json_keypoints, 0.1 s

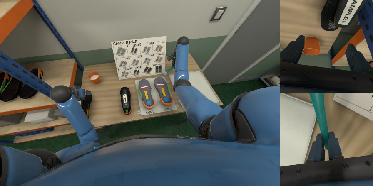R 661 -414 81, 5 -7 -100, 86 50 1, 15. L 473 308 144, 51 12 -85, -3 99 13, 94. Base. Head -10 60. Camera 96 -13 702, 49 -9 -87, -18 -98 0
{"right": {"points": [655.3, -406.1, 200.7, 646.3, -423.0, 81.0, 676.3, -405.6, 81.3]}, "left": {"points": [411.5, 293.1, 246.2, 471.2, 364.3, 151.2, 474.2, 251.3, 136.8]}, "base": [0.0, 0.0, 0.000], "head": [-0.177, 1.049]}

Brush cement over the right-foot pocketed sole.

{"right": {"points": [650.5, -349.5, 219.6, 655.0, -372.2, 101.4, 671.3, -360.1, 101.4]}, "left": {"points": [411.4, 293.8, 246.2, 471.1, 364.9, 151.2, 474.0, 251.8, 136.8]}, "base": [0.0, 0.1, 0.000], "head": [-0.179, 1.048]}
